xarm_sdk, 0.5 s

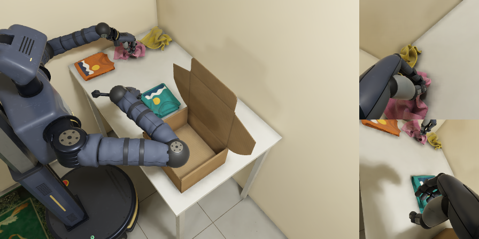R 359 -21 931, 0 0 -100, 66 75 0, 35, tips 15 22 124, 21 72 126, 4 72 125, -13 73 122, -28 75 109. L 584 359 862, 11 -1 -99, -99 3 -11, 0, tips 16 -39 125, 19 -50 126, 4 -52 126, -13 -47 122, -28 -49 109. Base. Camera 79 -804 1933, 34 48 -81, 81 -58 0
right.set_servo_cartesian([359.3, -21.1, 931.2, 179.8, 0.1, 138.6])
right.set_gripper_position(308)
right.move_thumb(14.7, 22.3, 124.1)
right.move_index(21.3, 72.1, 125.6)
right.move_middle(3.8, 71.9, 125.2)
right.move_ring(-12.7, 72.5, 122.1)
right.move_little(-28.1, 74.7, 109.5)
left.set_servo_cartesian([584.3, 359.4, 862.2, -173.7, -0.2, -92.0])
left.set_gripper_position(0)
left.move_thumb(15.5, -38.6, 125.2)
left.move_index(19.2, -50.4, 125.5)
left.move_middle(4.1, -51.9, 126.3)
left.move_ring(-12.7, -47.0, 121.6)
left.move_little(-28.0, -48.5, 109.1)
base.move(0.0, 0.0, 0.0)

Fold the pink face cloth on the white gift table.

right.set_servo_cartesian([359.2, -21.3, 931.2, 179.8, 0.1, 138.6])
right.set_gripper_position(306)
right.move_thumb(14.5, 22.2, 124.2)
right.move_index(21.3, 71.4, 124.9)
right.move_middle(4.3, 72.0, 125.2)
right.move_ring(-12.7, 72.9, 122.1)
right.move_little(-28.0, 75.1, 109.5)
left.set_servo_cartesian([583.9, 333.7, 917.5, -167.6, -0.4, -96.5])
left.move_thumb(18.1, -65.3, 113.8)
left.move_index(19.4, -36.2, 119.9)
left.move_middle(4.7, -43.4, 122.0)
left.move_ring(-12.7, -47.7, 121.5)
left.move_little(-27.9, -49.2, 109.1)
